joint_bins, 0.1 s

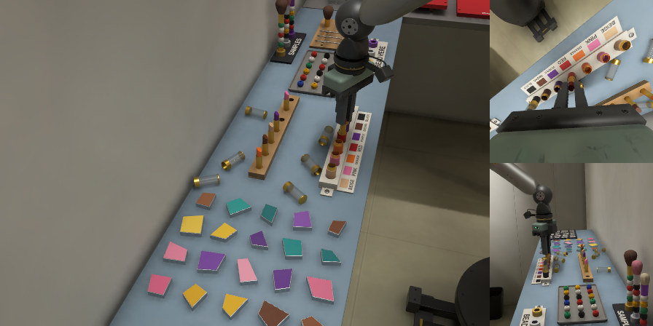R joints -34 43 -33 93 28 52 21, 592 110 81, 0 0 -100, 50 87 0, 11. Torso joints 494. Base. Camera 500 1000 689, 26 -72 -64, -95 -32 -3

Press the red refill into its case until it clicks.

128 129 129 128 129 126 128 26 128 128 128 128
